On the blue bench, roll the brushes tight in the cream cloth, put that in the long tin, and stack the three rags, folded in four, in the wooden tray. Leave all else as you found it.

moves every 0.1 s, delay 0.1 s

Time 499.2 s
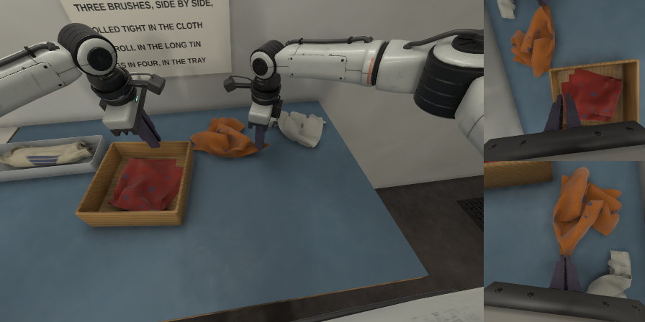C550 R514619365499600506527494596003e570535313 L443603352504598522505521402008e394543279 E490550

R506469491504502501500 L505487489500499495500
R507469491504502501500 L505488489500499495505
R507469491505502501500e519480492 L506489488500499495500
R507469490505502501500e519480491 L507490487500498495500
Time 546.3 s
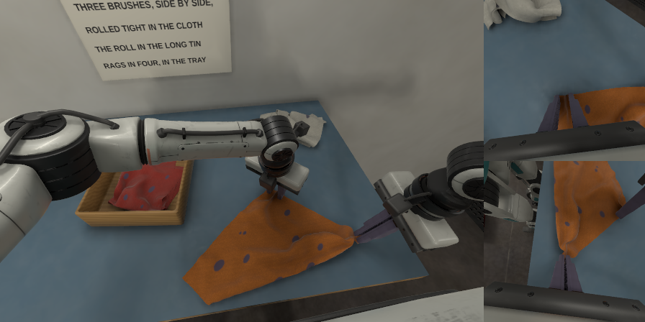C550 R567624296485599505487493599003e636539250 L523630330514597520582500443022e444549293 E490550

hold
L499502500499500500496
hold
L500502500500500500497
hold
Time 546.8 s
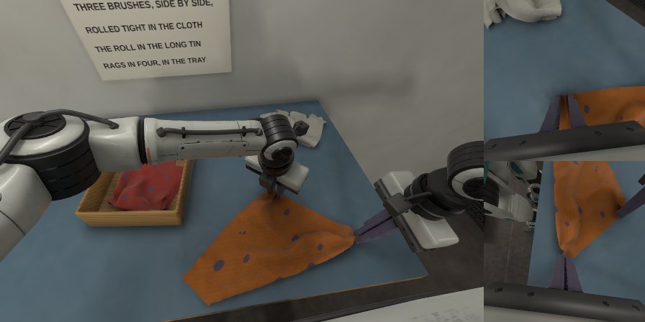C550 R567624296485599505487493599003e636539250 L523630330514597520582500443018e444549293 E490550

hold
hold
L500502499500500500496
hold
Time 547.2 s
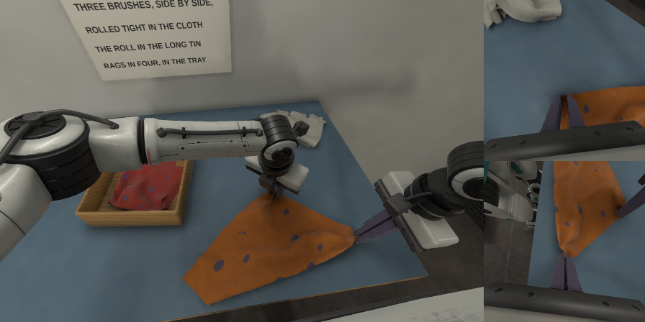C550 R567624296485599505487493599003e636539250 L523630330514597520582500443011e444549293 E490550

L500502500499500500497
hold
L500502499500500500503
hold
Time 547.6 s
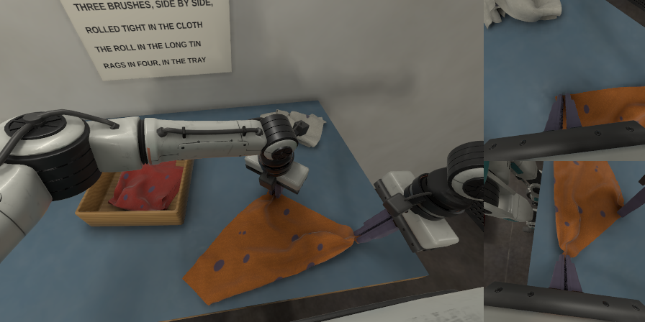C550 R567624296485599505487493599003e636539250 L523630330514597520583500444007e444549293 E490550

hold
hold
hold
L499502500
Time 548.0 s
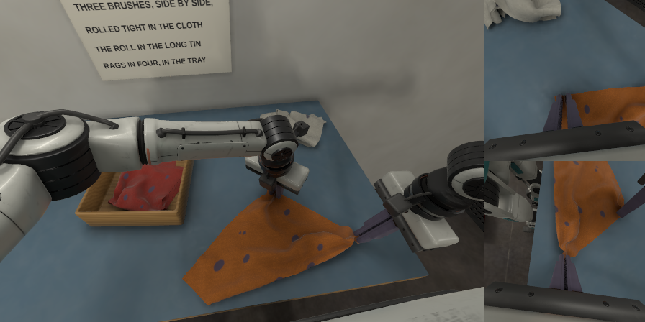C550 R567624296485599505487493599003e636539250 L523630330514597520582500443010e444549293 E490550

hold
hold
L499502500500500500497
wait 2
L499502500499500501497
hold
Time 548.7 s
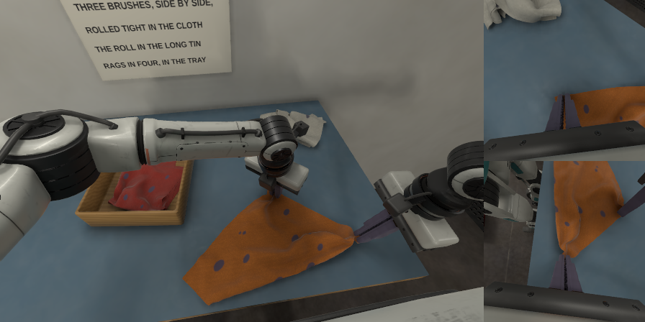C550 R567624296485599505487493599003e636539250 L523630330514597520582500443002e444549293 E490550

L500502500500500500500
hold
hold
R499492502 L498488500501499501505
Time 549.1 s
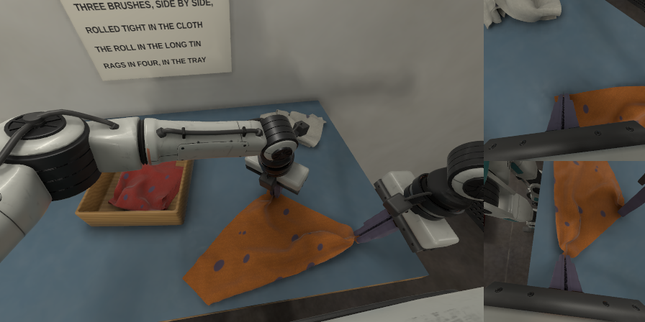C550 R567624296485599505487493599003e636539250 L523630330514597520582500443002e444549293 E490550

R499484503501499500500 L496474500502498501500
R498480504502498500500 L495468500502497500500
R497480505502498500500 L495469499501497500500
R497479506502498500500 L494470499502497501500
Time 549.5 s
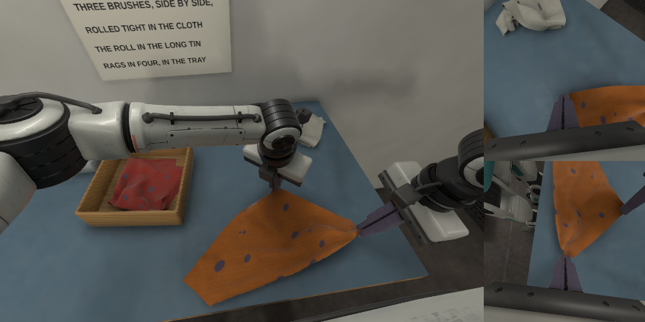C550 R566617297485599507486491599003e636539249 L522620330513596523584502446002e442544294 E490550

R497478507502498500500 L494470499502496501500
R496477508502497500500e500498502 L492471499502495501500e494480500
R496476509503496500500e499498505 L491471499502494500500
R496474511503494500500e499498507 L490471500502494500500
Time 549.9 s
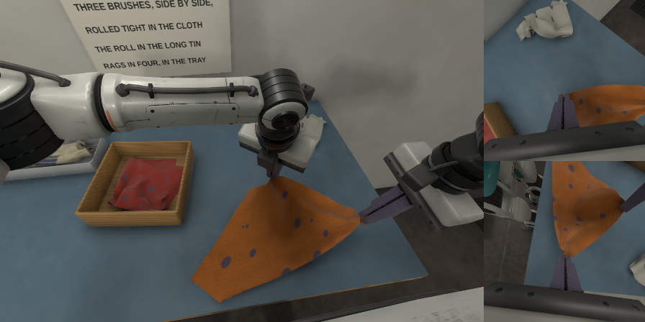C550 R565606301485598510481487597003e636538250 L518605329510596528588505453002e438534294 E490550

R495473512504493500500 L489472500502493500500
R494472513505492499500 L487472499503492499500
R493471514505491499500 L487472499503491499500
R492471515505491499500 L486473500503491499500
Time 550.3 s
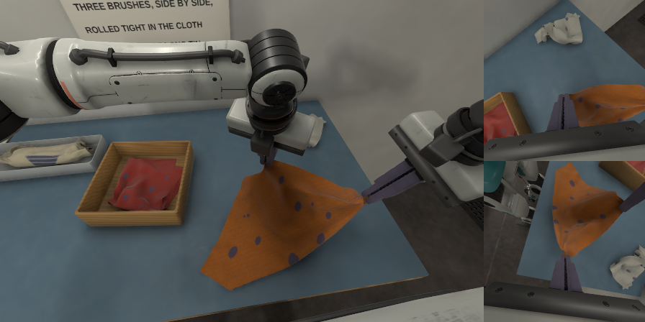C550 R562594306484598515471481594003e635537253 L513593329508594532593505462002e435529293 E490550

R492472516506491499500 L486473500503491499500
R492472516506490499500 L486474500503491499500
R492473516505490499500e495487514 L486474500502491499500e493484496
R491474517506491499500 L486474500502490499500e493482495
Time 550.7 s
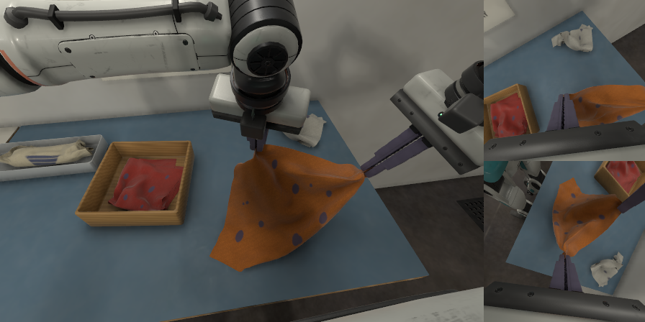C550 R559581313483596521457474587003e633533260 L507581329505593537597505476002e430523292 E490550

R490474518506492499500 L486474501502490499500
R489475518506491498500 L486475501502491499500
R488475519506491498500 L486475502503491498500
R487475520506491498500 L486476503503490498500
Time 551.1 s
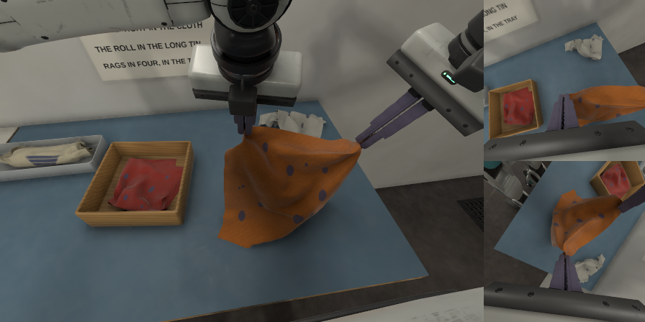C550 R554570321483595527445468577003e630528267 L501570329501591541599503490002e427516290 E490550

R487475521507491498500 L486476502502490499500
R486476522507491498500 L486476503502490499500
R485476523507491497500e488484515 L485476503503490498500
R484477523507490497500 L484476503503489498500
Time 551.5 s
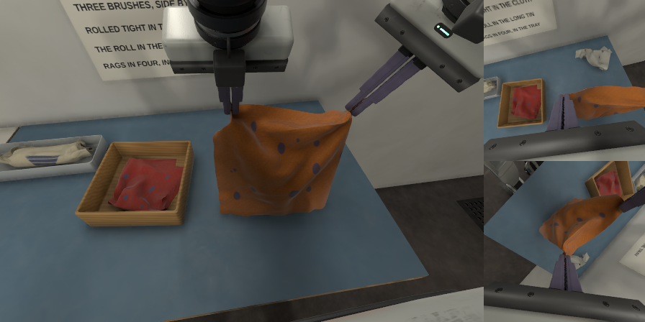C550 R547558332482592534432463564003e623520277 L493558331497589545600500508002e423509287 E490550

R485478522507491497500 L486479503502490498500
R491487514504495499500 L492488503501494499500
R497496504502498500500 L497496501
R500500500
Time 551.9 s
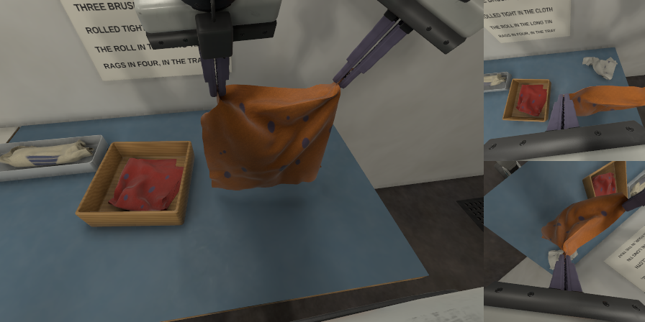C550 R543552338481591538426462555003e619516281 L490552332494588546598497517002e422507285 E490550

hold
hold
hold
hold
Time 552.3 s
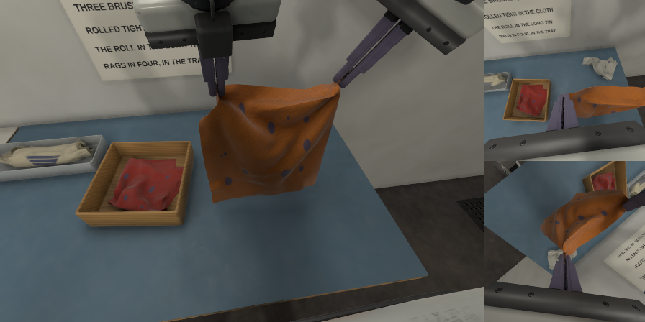C550 R543552338481590538426461555003e619517281 L489552331494588546598498517002e421507285 E490550

hold
hold
hold
hold
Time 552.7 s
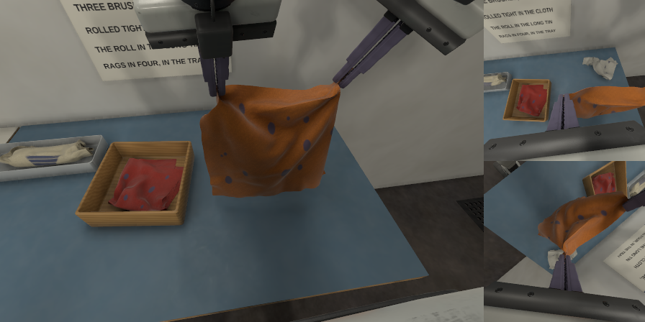C550 R543552338481590538426461555003e619517281 L489552331494588546598498517002e421507285 E490550

hold
hold
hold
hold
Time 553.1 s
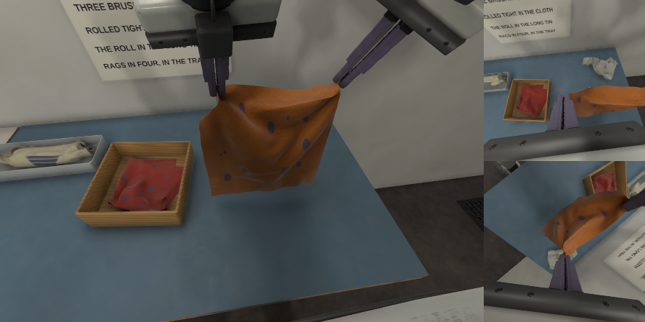C550 R543552338481590538426461555003e619517281 L490552331494588546598498517002e421507285 E490550

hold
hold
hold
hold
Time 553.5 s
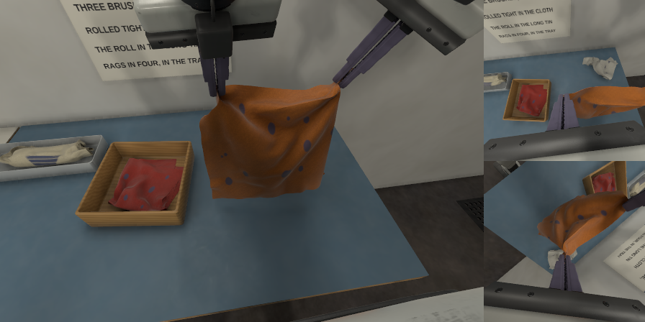C550 R543552338481590538426461555003e619517281 L490552331494588546598498517002e421507285 E490550

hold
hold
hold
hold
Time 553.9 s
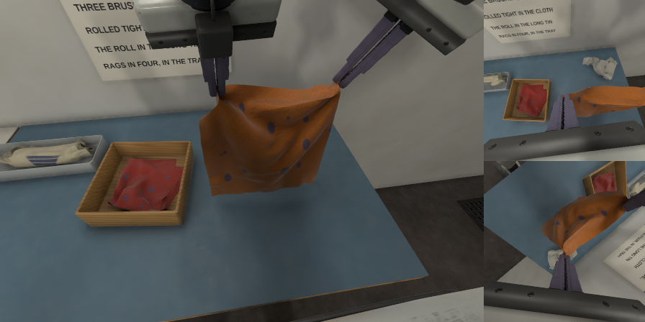C550 R543552338481590538426461555003e619517281 L490552331494588546598498517002e421507285 E490550

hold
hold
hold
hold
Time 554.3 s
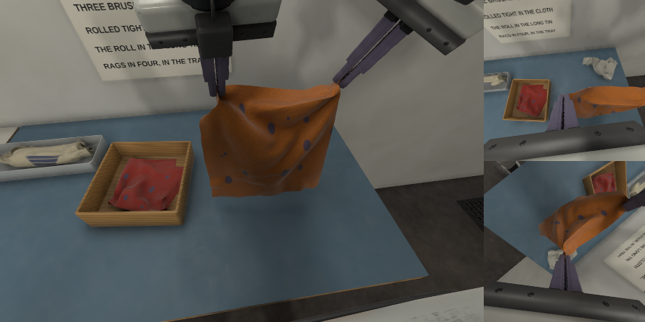C550 R543552338481590538426461555003e619517281 L490552331494588546598498517002e421507285 E490550

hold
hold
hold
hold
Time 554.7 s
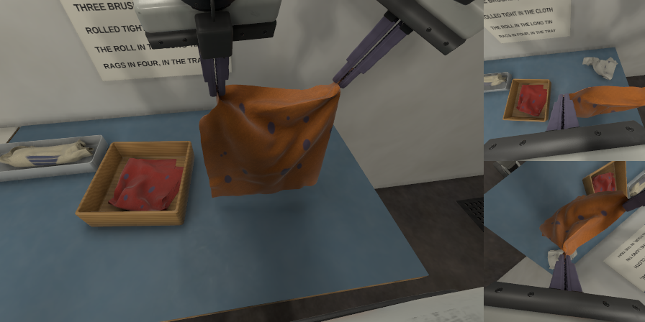C550 R543552338481590538426461555003e619517281 L489552331494588546598498517002e421507285 E490550

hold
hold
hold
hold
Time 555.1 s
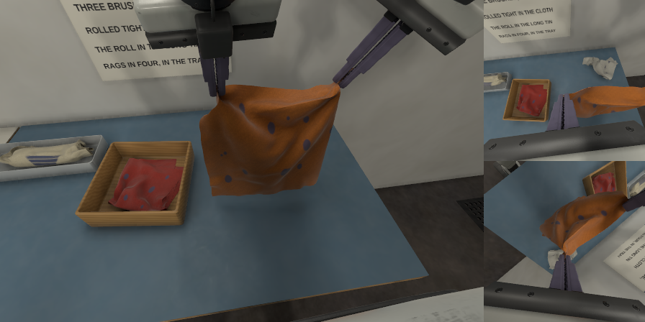C550 R543552338481590538426461555003e619517281 L489552331494588546598498517002e421507285 E490550

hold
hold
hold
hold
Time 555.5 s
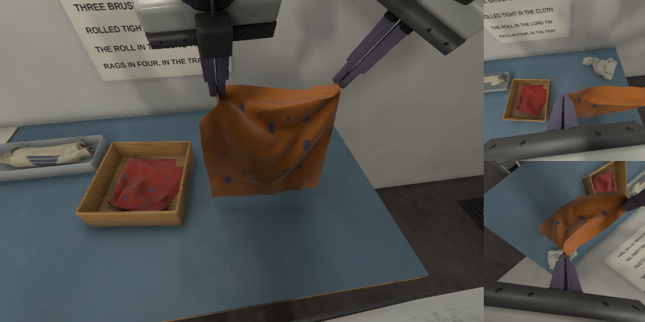C550 R543552338481590538426461555003e619517281 L489552331494588546598498517002e421507285 E490550

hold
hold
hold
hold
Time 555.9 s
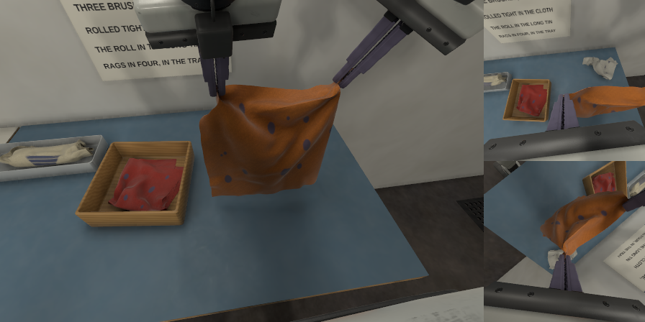C550 R543552338481590538426461555003e619517281 L490552331494588546598498517002e421507285 E490550

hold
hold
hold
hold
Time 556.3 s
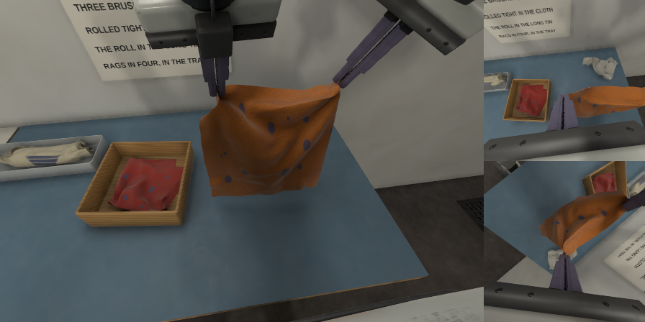C550 R543552338481590538426461555003e619517281 L490552331494588546598498517002e421507285 E490550

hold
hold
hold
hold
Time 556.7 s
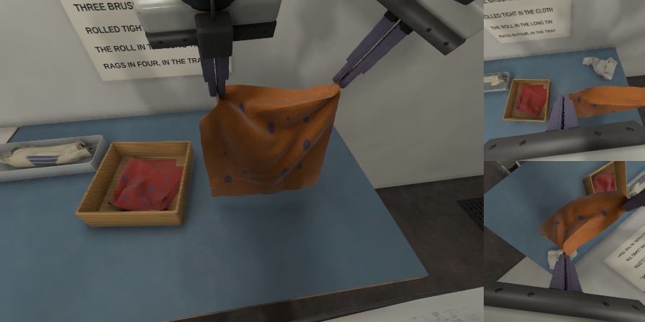C550 R543552338481590538426461555003e619517281 L490552331494588546598498517002e421507285 E490550

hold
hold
R498503512500500499500 L498500512
R496505523499501498500 L496500523e502501501
R495506524 L495501524498500499500e503501501
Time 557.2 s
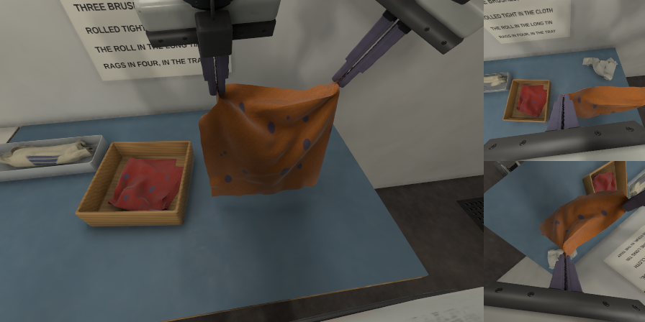C550 R543552340482590539426461555003e618517283 L489551334494588547598498517002e422507286 E490550

R496506519499500498500 L496500519
R498507512499500498500 L498499513499500500500
R499508508499501499500 L499500508499500500500
R500509503498501500500 L500502502498500500500
